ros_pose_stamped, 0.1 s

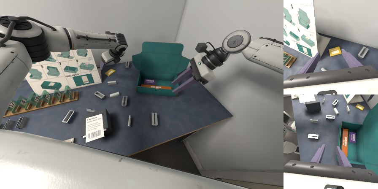R 502 -84 151, -5 50 -86, 100 9 0, 48. L 655 364 118, 31 59 -75, 87 -49 -3, 94. Base. Head 12 52. Camera 143 16 511, 60 13 -79, 21 -98 0
right_pose: {position: {x: 0.5017, y: -0.0842, z: 0.1506}, orientation: {x: -0.650, y: -0.714, z: -0.175, w: 0.192}}
right_gripper: {position: 0.0481}
left_pose: {position: {x: 0.6551, y: 0.3641, z: 0.1179}, orientation: {x: -0.811, y: -0.465, z: -0.301, w: 0.190}}
left_gripper: {position: 0.0941}
base: {forward: 0.0000, left: 0.0000, turn_left: 0.000}
head: {pan: 0.209, tilt: 0.909}

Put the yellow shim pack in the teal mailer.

right_pose: {position: {x: 0.5019, y: -0.0844, z: 0.1505}, orientation: {x: -0.650, y: -0.714, z: -0.175, w: 0.193}}
left_pose: {position: {x: 0.6883, y: 0.3718, z: 0.1073}, orientation: {x: -0.781, y: -0.498, z: -0.316, w: 0.207}}
head: {pan: 0.207, tilt: 0.907}
